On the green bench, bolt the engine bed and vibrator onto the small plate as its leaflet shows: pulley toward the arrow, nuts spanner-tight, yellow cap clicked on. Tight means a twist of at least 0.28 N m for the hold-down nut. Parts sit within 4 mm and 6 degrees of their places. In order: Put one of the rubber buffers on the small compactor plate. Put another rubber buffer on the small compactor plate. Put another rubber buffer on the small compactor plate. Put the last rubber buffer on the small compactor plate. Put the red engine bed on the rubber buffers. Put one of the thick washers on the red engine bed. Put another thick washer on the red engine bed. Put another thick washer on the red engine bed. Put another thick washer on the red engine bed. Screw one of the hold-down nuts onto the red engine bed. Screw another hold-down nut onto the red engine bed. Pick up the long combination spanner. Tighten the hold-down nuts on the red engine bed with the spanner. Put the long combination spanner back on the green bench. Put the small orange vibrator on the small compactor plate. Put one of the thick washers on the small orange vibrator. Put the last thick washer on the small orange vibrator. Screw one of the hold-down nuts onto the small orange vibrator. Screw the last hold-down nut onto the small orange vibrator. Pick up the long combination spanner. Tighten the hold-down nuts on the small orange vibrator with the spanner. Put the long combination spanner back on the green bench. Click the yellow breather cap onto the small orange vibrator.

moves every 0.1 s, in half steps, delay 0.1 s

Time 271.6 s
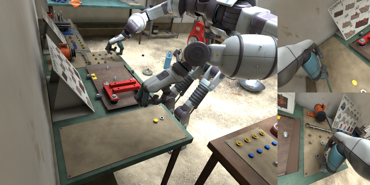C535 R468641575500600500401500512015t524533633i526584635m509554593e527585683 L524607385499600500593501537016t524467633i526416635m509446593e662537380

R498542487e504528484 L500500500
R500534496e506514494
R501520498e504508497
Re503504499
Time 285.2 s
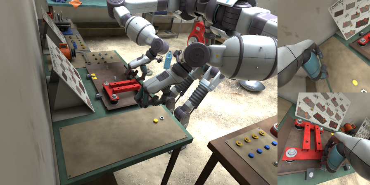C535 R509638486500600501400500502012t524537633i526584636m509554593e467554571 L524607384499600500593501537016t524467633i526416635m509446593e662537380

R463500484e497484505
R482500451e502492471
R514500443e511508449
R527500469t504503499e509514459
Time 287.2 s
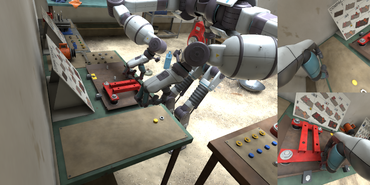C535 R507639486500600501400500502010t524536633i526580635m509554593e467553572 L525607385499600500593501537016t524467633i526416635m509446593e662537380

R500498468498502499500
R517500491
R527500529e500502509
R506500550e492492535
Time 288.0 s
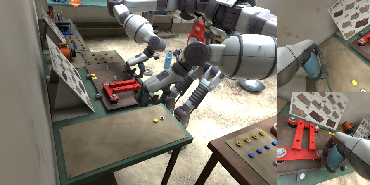C535 R506638490500600500400500502010t524536633i526580635m509554593e466552577 L524606386499600500593501537016t524467633i526416635m509446593e662537380

R519500446
R530502483t505504498
R533502528t501502499
R509500553e495498534
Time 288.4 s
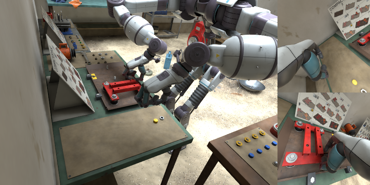C535 R508638482500600501400500502011t524536633i526580635m509554593e468554569 L525607384499600500593501537016t524467633i526416635m509446593e662537380

R483502555t499500500e490486550
R466500515e494486531
R464500470e497488496
R491500447
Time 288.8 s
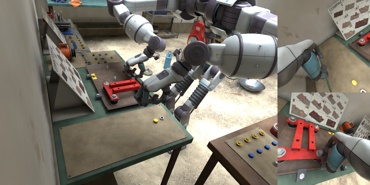C535 R506638490500600500400500502010t524537633i526580635m509554593e466552577 L524606386499600500593501537016t524467633i526416635m509446593e662537380

R521500447t504502500
R530502483t507504499
R533504528e502508501
R508498551t501500500e493494533
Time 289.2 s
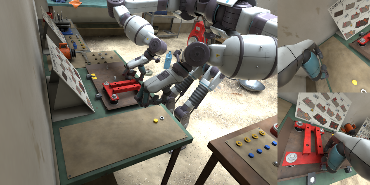C535 R508638482500600501400500502011t524536633i526580635m509554593e468554569 L525607385499600500593501537016t524467633i526416635m509446593e662537380

R484500553t499500500e489488551
R468500516e493490533
R464498470t499500500e499490497
R490502448e505500462
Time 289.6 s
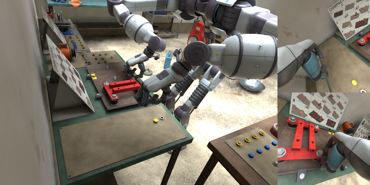C535 R507638491500600500400500502010t525537633i526580635m509554593e466552577 L524607385499600500593501537016t524467633i526416635m509446593e662537380

R518500448
R532502484t506504498
R534502529t502502499
R508500551e495496534
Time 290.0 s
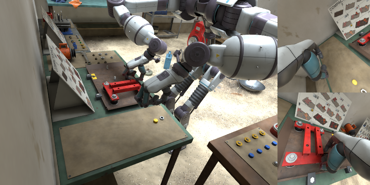C535 R508638482500600501400500502011t524536633i526580635m509554593e468553569 L525607384499600500593501537016t524467633i526416635m509446593e662537380

R481502554t499500500e490484550
R466500515i500495498
R466500471i500499499
R491500447
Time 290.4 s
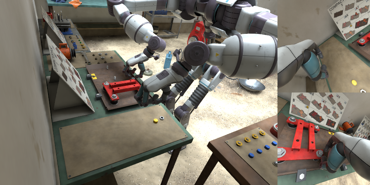C535 R506638490500600500400500502010t524537633i526580635m509554593e466552577 L524607386499600500593501537016t524467633i526416635m509446593e662537380

R521500447t504502500i500501501e510506446
R532502484t507503499e507506463
R533502528t502501499
R508500551
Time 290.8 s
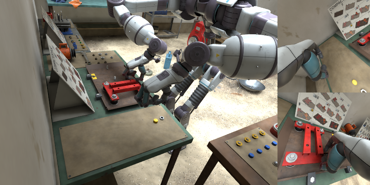C535 R508638482500600501400500502011t524536634i526580635m509554593e468553569 L525607385499600500593501537016t524467633i526416635m509446593e662537380

R481500554t499500500i500497499
R466500515i500495498e492482530
R466498471
R491500447i500499500
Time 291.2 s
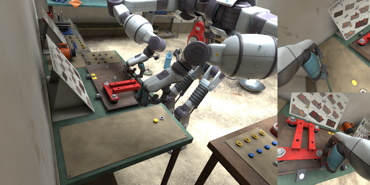C535 R506638491500600500400500503011t524536633i526581635m509554593e466552577 L524606386499600500593501537016t524467633i526416635m509446593e662537380

R516502447
R517502482t505505498
R508502523t502502499
R501498531t500501500i500501500e495494520
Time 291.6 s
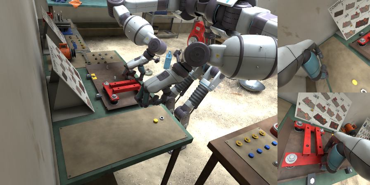C535 R507638482500600501400500502011t524536633i526580635m509554593e468553570 L525607384499600500593501537016t524467633i526416635m509446593e662537380

R502498517
R501500503
Rt500499500
hold
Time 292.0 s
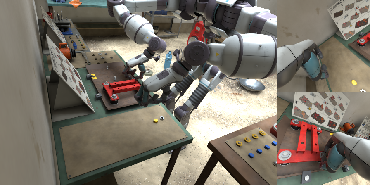C535 R507638487500600500400500503010t524537633i526581635m509554593e467553573 L524607385499600500593501537016t524467633i526416635m509446593e662537380

hold
hold
hold
R500500479
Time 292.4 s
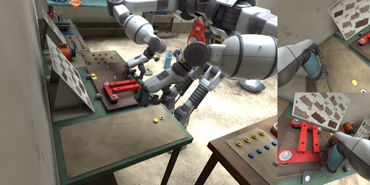C535 R507638486500600500400500503011t524536633i526581635m509554593e467553573 L524607385499600500593501537016t524467633i526416635m509446593e662537380

R502500464
R518500489e504502481
R527500529e499500506
R506500550e494496536
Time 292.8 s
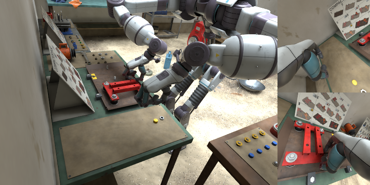C535 R508638482500600501400500503011t524536633i526581635m509554593e468553569 L524607385499600500593501537016t524467633i526416635m509446593e662537380

R481502554i500496499e491492552
R466500515i500495498e493490533
R466500471i500498499e497490496
R492500449
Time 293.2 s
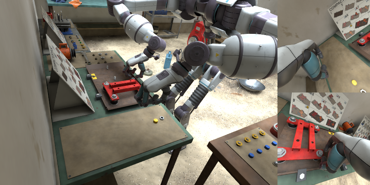C535 R506638490500600500400500502011t524536633i526580635m509554593e466552577 L524607386499600500593501537016t524467633i526416635m509446593e662537380

R518500448t503503499
R532502484t504504499
R534502529t501502500e502508501
R509498553e493494533
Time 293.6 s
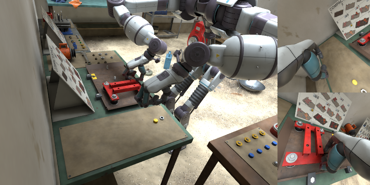C535 R508638482500600501400500502011t524536633i526580635m509554593e468553569 L525607384499600500593501537016t524467633i526416635m509446593e662537380

R483500555e489488551
R468500516t499500500e493490533
R464500470i500499500e499490497
R490502448e505498462
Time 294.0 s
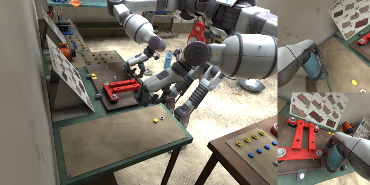C535 R506638490500600500400500502010t524537633i526580635m509554593e466552576 L524606386499600500593501537016t524467633i526416635m509446593e662537380

R518500448t504502499
R532502484t505504498
R534502529
R509498553t500501500e494498536
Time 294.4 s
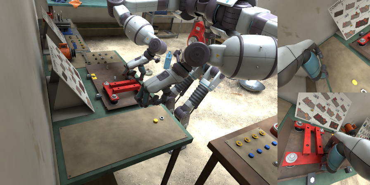C535 R508638482500600501400500502011t524536633i526580635m509554593e468553569 L525607384499600500593501537016t524467633i526416635m509446593e662537380

R482500556e489486551
R469500519500500500500e493486533
R466500471t500499500e499492497
R491502447e505500462
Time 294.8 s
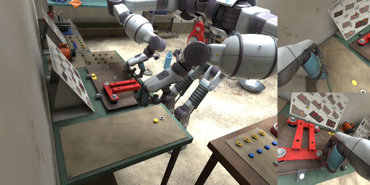C535 R506638491500600500400500502010t524537633i526580635m509554593e466551577 L524606386499600500593501537016t524467633i526416635m509446593e662537380

R518502448e509508448
R531500481t506503498e507510467
R533502528e502510501
R507498552t500501500e494500536
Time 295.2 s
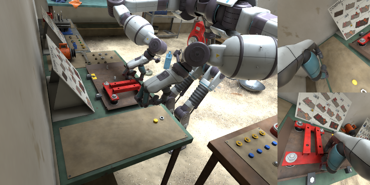C535 R508638482500600501400500502011t524536633i526580635m509554593e468552569 L525607384499600500593501537016t524467633i526416635m509446593e662537380

R484500553i500497499e489492551
R468500516i500496499e493490533
R466500471e499492497
R491502447e504498464
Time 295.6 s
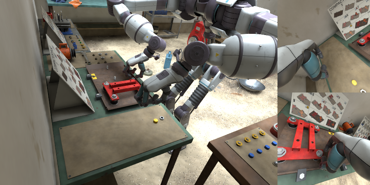C535 R506638490500600500400500502010t524536633i526580635m509554593e466551576 L524606386499600500593501537016t524467633i526416635m509446593e662537380

R520500449
R532500484t506504498
R533502528t502502499
R508500551e494500536
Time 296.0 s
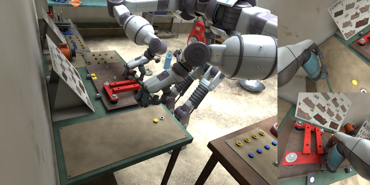C535 R508638482500600501400500502010t524536633i526580635m509554593e468553569 L525607385499600500593501537016t524467633i526416635m509446593e662537380

R484500553t499500501e490486550
R468500516e493486533
R466500471e497488496
R490502448
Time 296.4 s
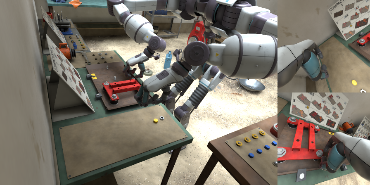C535 R506638490500600500400500502010t524537634i526580635m509554593e466551576 L524606386499600500593501537016t524467633i526416635m509446593e662536380

R515500449t503503499
R516498479t507505498
R509502521t502502499
R501500531
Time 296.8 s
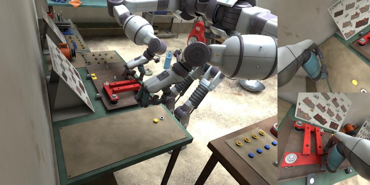C535 R507638482500600501400500502010t524536634i526580635m509554593e467552569 L525607385499600500593501537016t524467633i526416635m509446593e662537380

R501498519
hold
Rt500499500
hold
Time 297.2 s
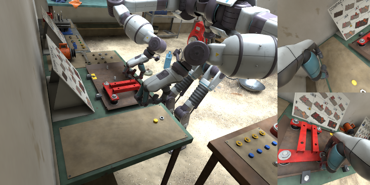C535 R507638487500600500400500502010t525537633i526580635m509554593e467553573 L524607385499600500593501537016t524467633i526416635m509446593e662537380

hold
R494486510500498500500e497482510
R490474522500494500500e490468529
R479476541500484500500e487464564
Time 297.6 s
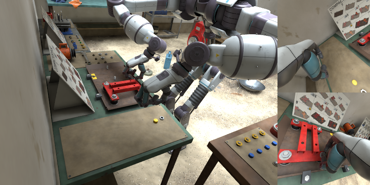C535 R506637487500600501400500502010t524536633i526580635m509554593e467551573 L524607385499600500593501537016t524467633i526416635m509446593e662537380

R468488560500472500500e486460598
R461494574500466500500e488456627
R458498582498464499500t500498500i500502500e499456640
R457502584499462497500t500497500i500504500e510456650
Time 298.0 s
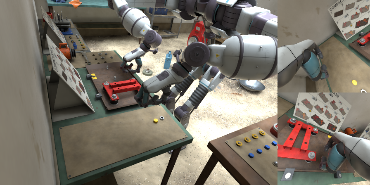C535 R500634499499600501401499483010t524536633i526580635m509554593e464543592 L524607385499600500593501537016t524467633i526416635m509446593e662537380

R457502584501462498500e521462654
R457502584500462500500e533468657
R456502583498464499500e546470655
R457502584498464499500e557472651
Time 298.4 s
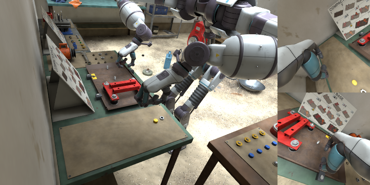C535 R491634517499600501410500456015t524533633i526584635m509554593e469534624 L524607385499600500593501537016t524467633i526416635m509446593e662537380

R456502583498462499500e567474646
R458504582498462499500e578492643
R456502583499462497500e593518644
R456502583499464497500e598532631
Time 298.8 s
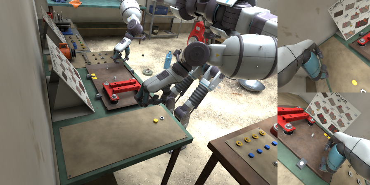C535 R482635534499600501426500433015t524533633i526584635m509554593e483530655 L524607385499600500593501537016t524467633i526416635m509446593e662537380

R455504585498464499500e596526611
R457504581500464500500e583516586
R458502575500466500500
R462502568498470499500
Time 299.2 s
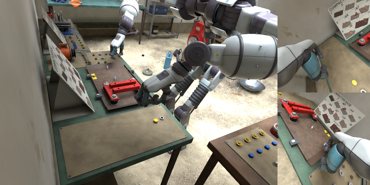C535 R474635550500600501445500417015t524533633i526584635m509554593e502535679 L524607385499600500593501537016t524467633i526416635m509446593e662537380

R464502564498472499500
R464504564501472498500
R464504564503470499500
R464506564501470498500e529512518
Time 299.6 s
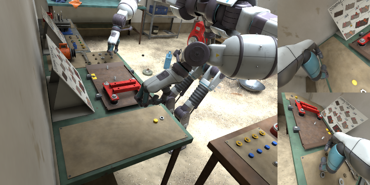C535 R466636565499600500465500406015t524533633i526584635m509554593e513535687 L524607385499600500593501537016t524467633i526416635m509446593e662537380

R469508558501474498500
R474512550501476498500
R480512532500482500500
R490520517
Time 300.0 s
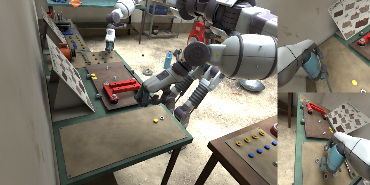C535 R459637579500600500487500401015t524533633i526584635m509554593e517537691 L524607385499600500593501537016t524467633i526416635m509446593e662537380

R497516505502498501500
R499506502
hold
hold
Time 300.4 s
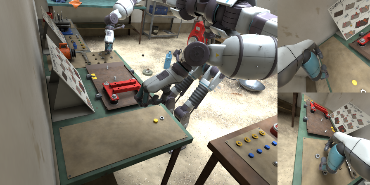C535 R458640581499600500491500400015t524533633i526584635m509554593e517537690 L524607385499600500593501537016t524467633i526416635m509446593e662537380

R510516499500496500500
R520532497
R518542496501496498500
R511542497
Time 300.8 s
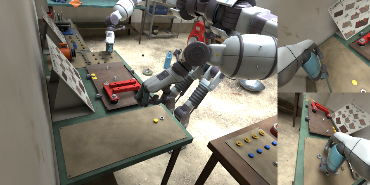C535 R460643581499600500493500400015t524533633i526584635m509554593e516537690 L525607385499600500593501537016t524467633i526416635m509446593e662537380

R504532500
R502518501
R500508500
hold
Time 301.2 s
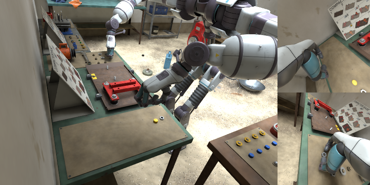C535 R461650581500600501494501400015t524533633i526584635m509554593e513538688 L524607385499600500593501537016t524467633i526416635m509446593e662537380

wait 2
R500500500
hold
R500502500
Rt500502500i500498500
Rt500505500i500495500
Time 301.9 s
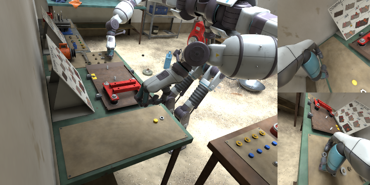C535 R461651581500600500494500400015t524533633i526584635m509554593e513538687 L524607385499600500593501537016t524467633i526416635m509446593e662537380

hold
Ri501495500
Ri501495500
Ri501495500
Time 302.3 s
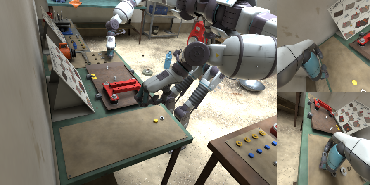C535 R461651580500600500494500400008t525538633i526579635m509554593e513539687 L524607385499600500593501537016t524467633i526416635m509446593e662537380

Rt499501500i500495500
Rt500498500i500499500
R500502500t500501499i500499499m500500498
Rt500502498i500498498m500499496
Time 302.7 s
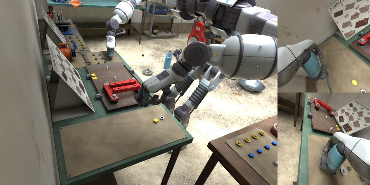C535 R461651580500600500494500400006t524538634i527574636m509554593e513539687 L524607385499600500593501537016t524467633i526416635m509446593e662537380

Rt500504499i500496499
Rm500500496
Rm500500496
Rt501504499m500500496
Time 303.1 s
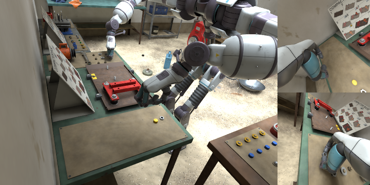C535 R461651580500600500494500400005t524538633i527573635m509553588e513539687 L524607385499600500593501537016t524467633i526416635m509446593e662537380

Rm500500496
Rm500500496
hold
Rm500501498
